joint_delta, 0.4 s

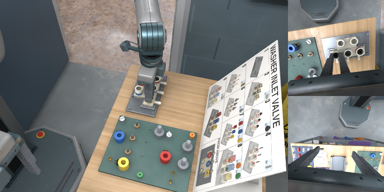R joints 101 56 -81 124 -75 101 -110, 475 -278 238, 0 0 -100, 0 100 0, 128. L joints 79 42 -84 107 -98 91 -110, 582 214 48, 0 0 -100, -10 100 0, 20. Torso joints 713. Camera 777 -346 776, -23 59 -78, 93 36 0

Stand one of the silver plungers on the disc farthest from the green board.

L512498506503512511504500
